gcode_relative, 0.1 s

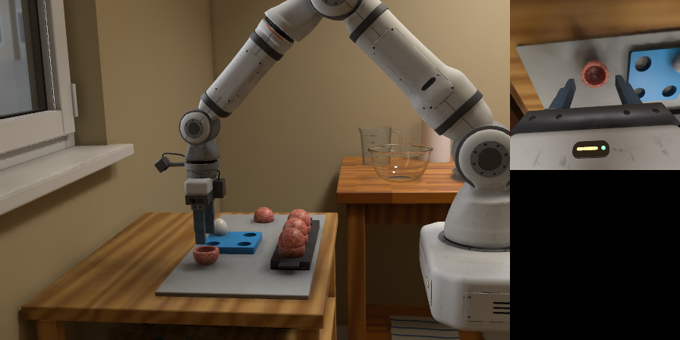R 607 -39 80, 1 0 -100, 1 -100 0, 68. Base. Camera 267 1190 440, 18 -97 -18, -98 -18 -4

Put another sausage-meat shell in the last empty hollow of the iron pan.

G91 G1 X0.1 Y0.3 Z-9.3
